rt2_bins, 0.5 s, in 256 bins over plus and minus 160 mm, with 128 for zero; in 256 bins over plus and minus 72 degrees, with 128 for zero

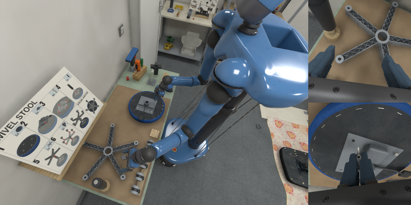R 392 -62 129, 30 17 -94, -47 88 1, 9. L 470 513 225, 63 13 -76, 21 -98 0, 94. Base. Camera 310 678 1129, 7 -57 -82, -97 -22 7

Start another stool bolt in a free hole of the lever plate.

0 128 122 114 128 127 124 254 128 128 128 128 128 128 0 128 128 128
